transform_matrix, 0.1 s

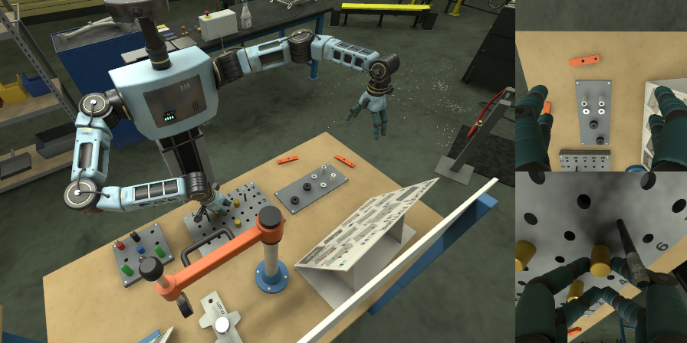R 380 -25 60, -17 27 -95, -87 -50 1, 18, tips 19 -18 131, 19 17 131, -19 7 128, -19 -7 128. L 496 550 250, 0 0 -100, 100 0 0, 112, tips 19 66 131, 19 -66 131, -19 -66 131, -19 66 131. Base. Camera 939 -170 862, -58 33 -74, 54 84 -5
right matrix: 0.469 -0.866 -0.173 0.380 -0.822 -0.500 0.272 -0.025 -0.323 0.015 -0.946 0.060; gripper: 0.018; thumb: 0.019 -0.018 0.131; index: 0.019 0.017 0.131; middle: -0.019 0.007 0.128; ring: -0.019 -0.007 0.128
left matrix: 0.000 1.000 -0.001 0.496 1.000 0.000 -0.003 0.550 -0.003 -0.001 -1.000 0.250; gripper: 0.112; thumb: 0.019 0.066 0.131; index: 0.019 -0.066 0.131; middle: -0.019 -0.066 0.131; ring: -0.019 0.066 0.131
base: 0.000 0.000 0.000

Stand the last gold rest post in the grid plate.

right matrix: 0.473 -0.864 -0.175 0.378 -0.820 -0.504 0.272 -0.030 -0.323 0.015 -0.946 0.108; gripper: 0.027; thumb: 0.019 -0.023 0.131; index: 0.019 0.022 0.131; middle: -0.019 0.015 0.129; ring: -0.019 -0.015 0.129
